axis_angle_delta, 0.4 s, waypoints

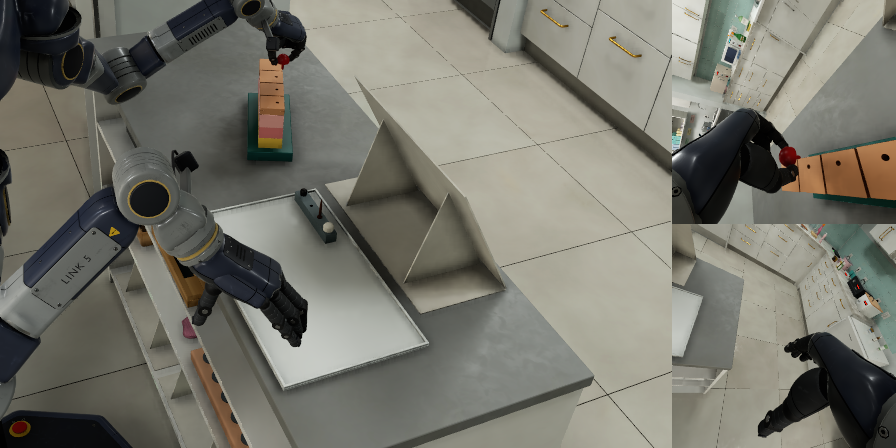R 468 -363 361, 0 0 -100, 100 0 0, 96, tips 15 -12 123, 21 106 124, 4 106 125, -13 107 122, -28 104 102. L 475 635 180, -12 35 -93, -89 -45 -6, 13, tips 15 -27 124, 15 -66 125, 6 -45 62, -10 -43 56, -22 -42 51. Base. Camera 505 -1142 1151, 6 78 -63, 100 0 9

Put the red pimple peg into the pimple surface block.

right position: 0.0 0.0 0.0
left position: -1.6 6.0 -0.8; rotation: 0.68 0.15 0.72 0.7; gripper: 0.0; thumb: 0.1 -1.1 -0.3; index: 0.1 0.9 -0.2; middle: 0.0 0.1 0.1; ring: 0.0 0.0 0.0; little: 0.0 0.0 0.0
base: 0.0 0.0 0.0
